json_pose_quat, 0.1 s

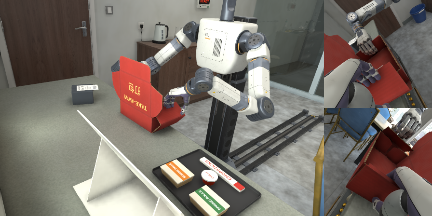R 541 -139 824, 2 21 -98, -4 98 21, 3, tips 16 43 120, 21 60 124, 5 62 123, -12 63 122, -28 68 109. L 506 154 912, 1 -14 -99, -9 99 -14, 53, tips 15 -14 124, 21 -80 125, 4 -82 125, -12 -81 122, -27 -83 109. Base. Camera 1162 823 1366, -58 -69 -44, -78 62 6
{"right": {"position": [0.541, -0.139, 0.824], "rotation": [0.012, -0.018, 0.994, 0.105], "gripper": 0.003, "thumb": [0.016, 0.043, 0.120], "index": [0.021, 0.060, 0.124], "middle": [0.005, 0.062, 0.123], "ring": [-0.012, 0.063, 0.122], "little": [-0.028, 0.068, 0.109]}, "left": {"position": [0.506, 0.154, 0.912], "rotation": [0.004, -0.045, 0.996, -0.070], "gripper": 0.053, "thumb": [0.015, -0.014, 0.124], "index": [0.021, -0.080, 0.125], "middle": [0.004, -0.082, 0.125], "ring": [-0.012, -0.081, 0.122], "little": [-0.027, -0.083, 0.109]}, "base": [0.000, 0.000, 0.000]}

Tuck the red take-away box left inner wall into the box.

{"right": {"position": [0.540, -0.139, 0.803], "rotation": [-0.001, -0.009, 0.994, 0.106], "gripper": 0.000, "thumb": [0.020, 0.069, 0.106], "index": [0.020, 0.042, 0.117], "middle": [0.005, 0.056, 0.121], "ring": [-0.012, 0.058, 0.120], "little": [-0.027, 0.065, 0.109]}, "left": {"position": [0.512, 0.123, 0.926], "rotation": [0.004, -0.045, 0.995, -0.089], "middle": [0.004, -0.083, 0.126], "ring": [-0.012, -0.080, 0.122], "little": [-0.027, -0.082, 0.109]}}
